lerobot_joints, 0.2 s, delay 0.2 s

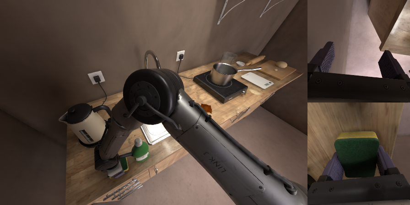R joints 117 -16 -143 101 123 -32 173, 414 65 934, 0 0 -100, -100 -3 0, 66. L joints 125 -10 124 99 56 63 111, 485 463 1131, 0 0 -100, 0 -100 0, 94. Torso joints 377. Base. Camera 230 -37 1525, 59 -32 -74, -47 -88 0
{"right_j1.pos": 117.3, "right_j2.pos": -15.5, "right_j3.pos": -142.8, "right_j4.pos": 100.9, "right_j5.pos": 122.8, "right_j6.pos": -31.7, "right_j7.pos": 172.6, "right_grip.pos": 70, "left_j1.pos": 125.2, "left_j2.pos": -10.3, "left_j3.pos": 123.9, "left_j4.pos": 98.6, "left_j5.pos": 55.6, "left_j6.pos": 63.2, "left_j7.pos": 110.8, "left_grip.pos": 100, "t1.pos": 376.6, "forward.pos": 0.0, "left.pos": 0.0, "turn_left.pos": 0.0}

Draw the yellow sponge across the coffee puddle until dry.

{"right_j1.pos": 117.3, "right_j2.pos": -15.5, "right_j3.pos": -142.8, "right_j4.pos": 100.9, "right_j5.pos": 122.8, "right_j6.pos": -31.7, "right_j7.pos": 172.6, "right_grip.pos": 48, "left_j1.pos": 125.2, "left_j2.pos": -10.3, "left_j3.pos": 123.9, "left_j4.pos": 98.6, "left_j5.pos": 55.6, "left_j6.pos": 63.2, "left_j7.pos": 110.8, "left_grip.pos": 100, "t1.pos": 376.6, "forward.pos": -0.3, "left.pos": 0.0, "turn_left.pos": 0.0}
